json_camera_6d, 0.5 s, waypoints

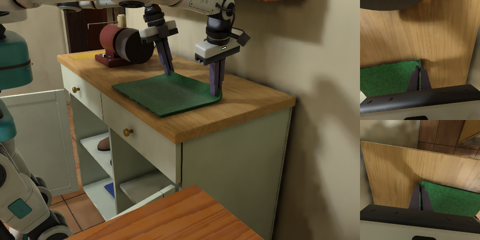R 111 -91 1006, 3 78 63, -81 39 -44, 5. L -40 -183 1202, 25 91 34, 81 -39 44, 5. Camera 1226, 1 -91 -41
{"right": {"position": [0.111, -0.091, 1.006], "rotation": [0.589, 0.495, -0.639, -0.808, 0.391, -0.441], "gripper": 0.005}, "left": {"position": [-0.040, -0.183, 1.202], "rotation": [-0.530, -0.170, 0.831, 0.811, -0.387, 0.439], "gripper": 0.005}}

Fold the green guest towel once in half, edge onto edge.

{"right": {"position": [0.118, -0.095, 1.010], "rotation": [0.593, 0.491, -0.639, -0.804, 0.414, -0.428], "gripper": 0.033}, "left": {"position": [-0.033, -0.187, 1.206], "rotation": [-0.531, -0.171, 0.830, 0.803, -0.416, 0.427], "gripper": 0.033}}
